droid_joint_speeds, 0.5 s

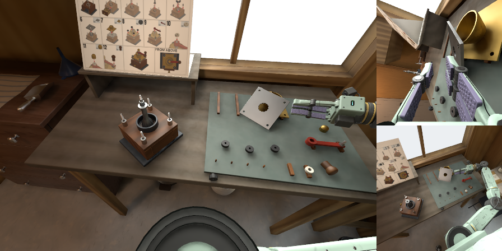R joints 85 88 -88 63 -16 92 -18, 695 -303 117, 35 91 -23, 23 -32 -92, 24. Torso joints 619. Base. Camera 234 10 487, 66 9 -75, 13 -99 0

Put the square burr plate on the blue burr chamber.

[-0.34, -0.08, 0.04, -0.58, -0.20, 0.39, -0.59, 0.80, 0.000, 0.000, 0.000, 0.000]
